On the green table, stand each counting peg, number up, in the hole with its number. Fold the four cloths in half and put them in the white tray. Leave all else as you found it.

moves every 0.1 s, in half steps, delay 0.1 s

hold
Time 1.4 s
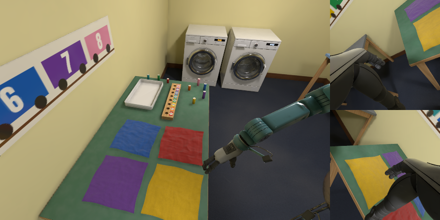C541 R556655340500600500402500481096t515488623i521606624m504606625e645587370 L570656265500600500598500518096t515512623i521394624m504394625e640606212

Le490500493
Le476498482
Le469498477
hold
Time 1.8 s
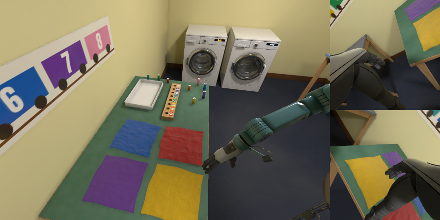C541 R556655340500600500402500481096t515488623i521606624m504606625e645587370 L570656265500600500598500518096t515512623i521394624m504394625e638606210

hold
hold
hold
B500496499
B500491497
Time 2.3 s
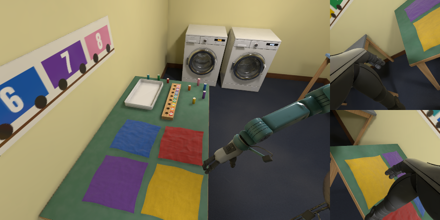C541 R556655340500600500402500481096t515488623i521606624m504606625e645587370 L570656265500600500598500518096t515512623i521394624m504394625e635606208

B500484495
B499478493
B499472492
B499467490
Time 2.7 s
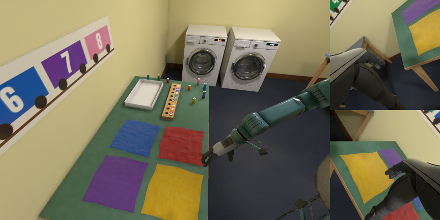C541 R556655351500600500401500483096t515488623i521606624m504606625e645587379 L568656276500600500599500516096t515512623i521394624m504394625e633606218

B499462488
B498456487
B498451485
B498447484
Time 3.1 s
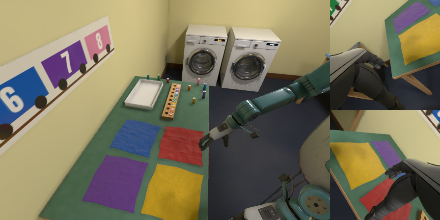C541 R556655370500600500401500487096t515488623i521606624m504606625e647587393 L566656295500600500599500513096t515512623i521394624m504394625e629606232

B498444483
B497440482
B497437480
B497434480
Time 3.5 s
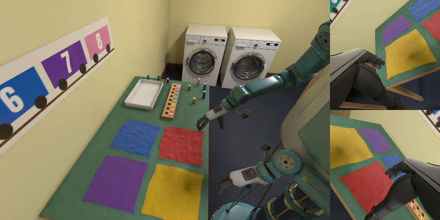C541 R559655405500600500400500493096t515488623i521606624m504606625e651587424 L564656329500600500600500507096t515512623i521394624m504394625e623606265

B497432479
B497430479
B497429478
B497429478
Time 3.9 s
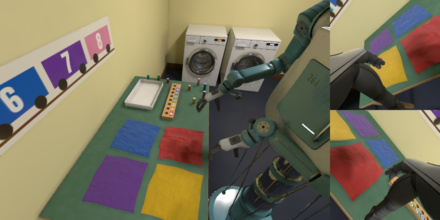C541 R564655436500600500400500499096t515488623i521606624m504606625e656587446 L564656360500600500600500501096t515512623i521394624m504394625e620606289

B497429478
B497429479
B497430479
B497432479
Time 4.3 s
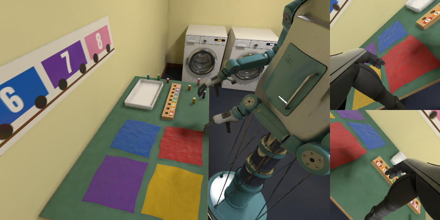C541 R573655477500600500400500506096t515488623i521606624m504606625e666587484 L567656401500600500600500493096t515512623i521394624m504394625e617606330

B497434480
B497437481
B497440481
B498443482
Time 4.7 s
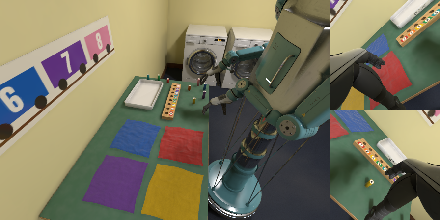C541 R581655506500600500401500512096t515488623i521606624m504606625e673587504 L571656430500600500599500488096t515512623i521394624m504394625e617606353

B498447484
B498451485
B498456486
B499461488
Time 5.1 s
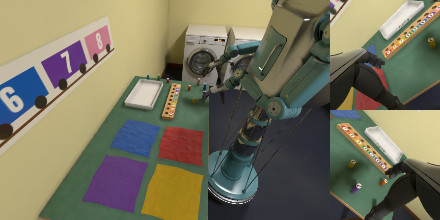C541 R591656534500600500401500517096t515488623i521606624m504606625e684587530 L577656459500600500598500482096t515512623i521394624m504394625e618606383

B499467490
B499472492
B499478493
B500484495
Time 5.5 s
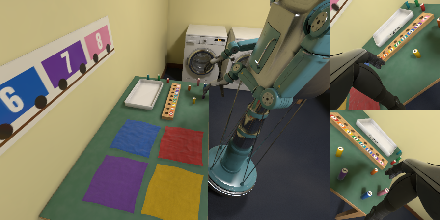C541 R596655547500600500402500520096t515488623i521606624m504606625e689587540 L580656472500600500598500480096t515512623i521394624m504394625e620606394

B500490497
B500495499
hold
hold
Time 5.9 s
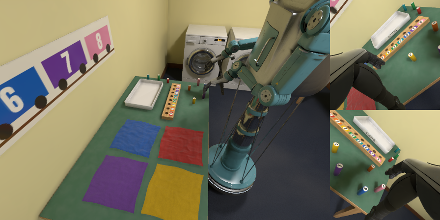C541 R597655551500600500402500520096t515488623i521606624m504606625e691587544 L581656477500600500598500479096t515512623i521394624m504394625e620606399

hold
hold
hold
E507501
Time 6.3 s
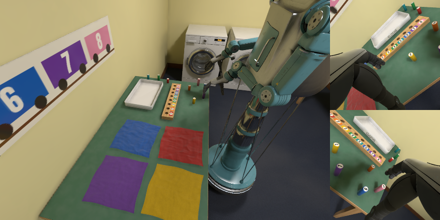C541 R597655551500600500402500520096t515488623i521606624m504606625e691587544 L581656476500600500598500479096t515512623i521394624m504394625e620606399

E529504
E561509
E592514
E610517
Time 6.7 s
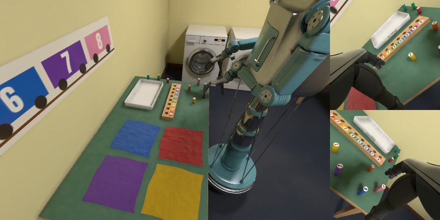C541 R597655551500600500402500520096t515488623i521606624m504606625e691587544 L581656476500600500598500479096t515512623i521394624m504394625e620606399

E609516
E589513
E555508
hold
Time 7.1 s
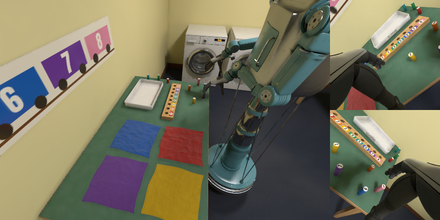C541 R597655551500600500402500520096t515488623i521606624m504606625e691587544 L581656476500600500598500479096t515512623i521394624m504394625e620606399

hold
hold
hold
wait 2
R498502501t500502501i500498501m500497500 L495500491
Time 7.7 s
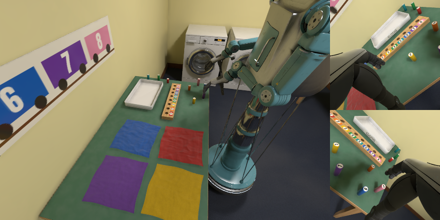C541 R597655551500600500402500520096t515488623i521606624m504606625e691587544 L581656476500600500598500479096t515512623i521394624m504394625e620606399

R497504499t500508501i500492501m500492500 L487500482
R495508499t500511501i500489501m500488500 L476500466
R490512499t500512500i500487500m500488500 L464498449
R488516500t500512500i500489500m500488500 L456498435
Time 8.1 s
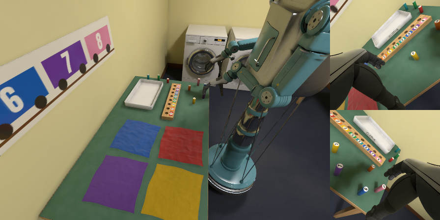C541 R597656551500600500402500520088t515495624i521597626m504599625e690588544 L578656472500600500598500479096t515512623i521394624m504394625e619606395

R487518501t500512500i500489500m500488500 L450498430
R487518501t500513500i500488500m500488500 L448498426e474488434
R488520500t500504500i500498500m500499500 L448498426e471484434
R487520501t501515499i500492499m500496499 L447498424
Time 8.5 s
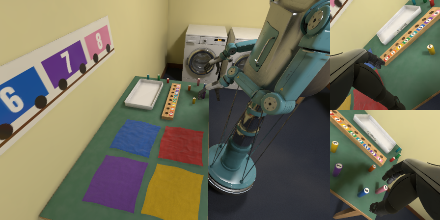C541 R594660551500600500402500520058t515510624i521583626m504583625e687590543 L568656458500600500598500479096t515512623i521394624m504394625e615604382

R487518501t500502500i500497500m500496500 L447498424
R487518501t500502500 L448500426
R488518500t500504500i500496500m500498500 L448498426
R486518499t500499500i500499500m500499500 L448498426
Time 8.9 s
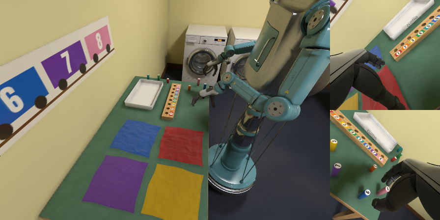C541 R591664551500600500402500520046t516517624i521578625m504579625e683592543 L557655442500600500598500479096t515512623i521394624m504394625e610600369

R488520500i500501500 L448498426e478468446
R487518501i500502500 L447498424e477466449
R487518501 L448498426e482468453
R488516500 L455498434e484470461
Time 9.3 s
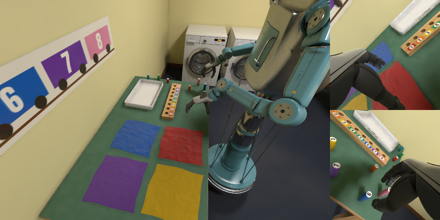C541 R588668551500600500402500520046t515517624i521577625m504578625e680594542 L545655425500600500598500479096t515512623i521394624m504394625e606594357

R490514499 L461498444
R493510500 L471500459
R496508500 L483500475
L491500489
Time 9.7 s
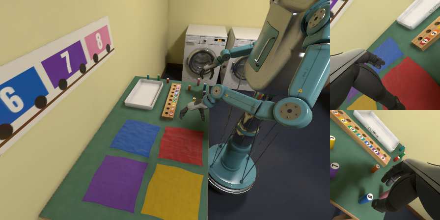C541 R586671551500600500402500520047t515516624i521578625m504578625e677596541 L537654413500600500598500479096t515512623i521394624m504394625e603588350

L498500497
hold
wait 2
R501498502
Re504508502 L500498500e498506497
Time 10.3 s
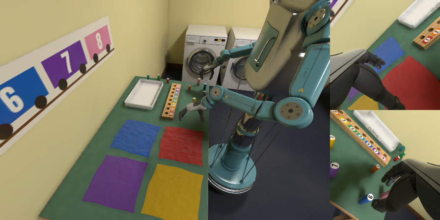C541 R586672551500600500402500520047t515516624i521578625m504578625e676596541 L536654412500600500598500479096t515512623i521394624m504394625e603588350

Re506514503 Le496512493
Re507518505 Le495514491
Re508518507 Le495516491
R499498498e508520507 Le495520491
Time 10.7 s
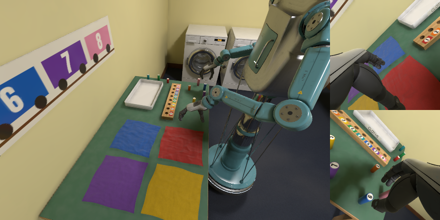C541 R586672551500600500402500520047t515516624i521578625m504578625e677599542 L536654412500600500598500479096t515512623i521394624m504394625e602590349

Re509524508 Le494522490
Re509526508 Le492524491
Re509528511 Le491526489
Re509530511 L500498500e491528489
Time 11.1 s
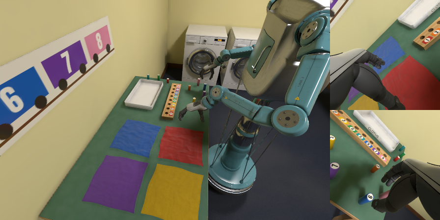C541 R586672551500600500402500520047t515516624i521578625m504578625e679604543 L536654412500600500598500479096t515512623i521394624m504394625e601594347

Re509532511 Le490528490
Re507532512 Le490528490
Re505530513 Le490530490
Re504530511 Le489530493
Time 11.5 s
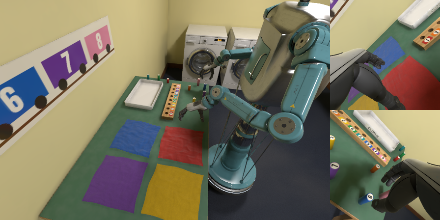C541 R586672551500600500402500520047t515516624i521578625m504578625e681612546 L536654412500600500598500479096t515512623i521394624m504394625e599602344

Re504530511 Le489528493
Re503530512 Le487528494
Re503530512 Le487530494
Re501530513 Le487530494
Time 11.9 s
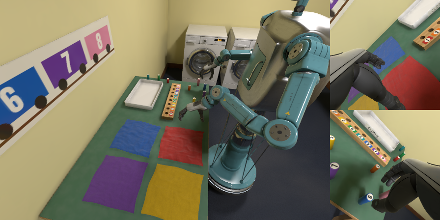C541 R586672551500600500402500520047t515516624i521578625m504578625e682619549 L536654412500600500598500479096t515512623i521394624m504394625e596608342

Re501530513 L500500500e485528495
Re500528512 Le485528495
R500502500e500524512 Le487524498
Re499518510 L500502500e489520497
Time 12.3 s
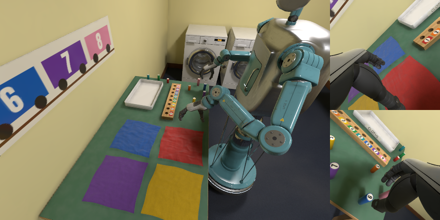C541 R586671551500600500402500520047t515516624i521578625m504578625e682623551 L536654412500600500598500479096t515512623i521394624m504394625e594613341

Re498516508 Le492516498
hold
R500502500e499508503 Le496508500
Re499508503
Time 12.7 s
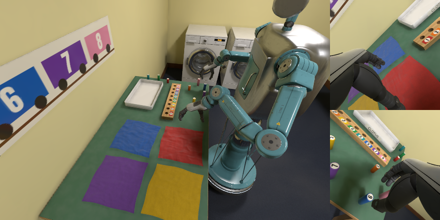C541 R586672551500600500402500520047t515516624i521578625m504578625e682627553 L536654412500600500598500479096t515512623i521394624m504394625e592616341

hold
hold
hold
hold
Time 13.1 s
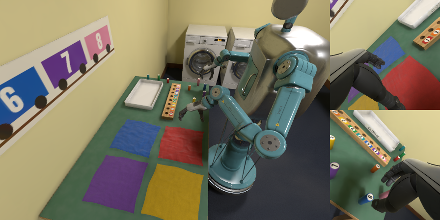C541 R586672551500600500402500520047t515516624i521578625m504578625e682628553 L536654412500600500598500479096t515512623i521394624m504394625e591617341

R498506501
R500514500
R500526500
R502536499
